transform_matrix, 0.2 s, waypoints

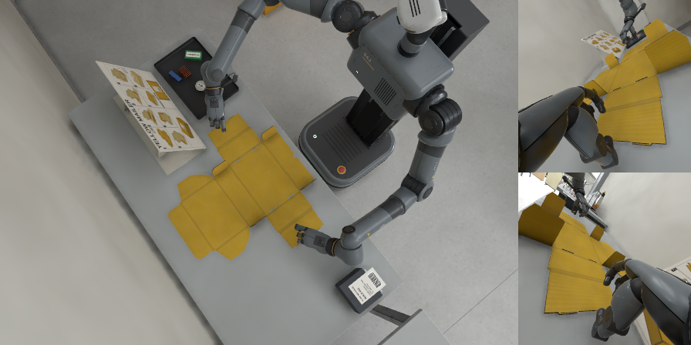R 600 -282 32, 14 23 -96, 52 81 27, 27, tips 17 17 108, 27 76 109, 6 44 75, -13 40 67. L 595 272 32, 16 -23 -96, -53 80 -28, 27, tips 18 -16 107, 27 -76 109, 6 -44 74, -13 -40 66. Base. Camera 792 248 1511, -13 -18 -97, -81 58 0
right matrix: -0.844 0.517 0.145 0.600 0.537 0.812 0.230 -0.282 0.002 0.272 -0.962 0.032; gripper: 0.027; thumb: 0.017 0.017 0.108; index: 0.027 0.076 0.109; middle: 0.006 0.044 0.075; ring: -0.013 0.040 0.067
left matrix: -0.832 -0.530 0.164 0.595 -0.555 0.801 -0.227 0.272 -0.012 -0.280 -0.960 0.032; gripper: 0.027; thumb: 0.018 -0.016 0.107; index: 0.027 -0.076 0.109; middle: 0.006 -0.044 0.074; ring: -0.013 -0.040 0.066
base: 0.000 0.000 0.000

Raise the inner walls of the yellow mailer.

right matrix: -0.840 0.521 0.150 0.599 0.542 0.808 0.230 -0.282 -0.002 0.275 -0.962 0.033; index: 0.026 0.076 0.109; ring: -0.013 0.040 0.066
left matrix: -0.830 -0.531 0.168 0.594 -0.557 0.801 -0.221 0.272 -0.017 -0.277 -0.961 0.033; thumb: 0.018 -0.017 0.107; index: 0.026 -0.076 0.109; middle: 0.006 -0.044 0.075
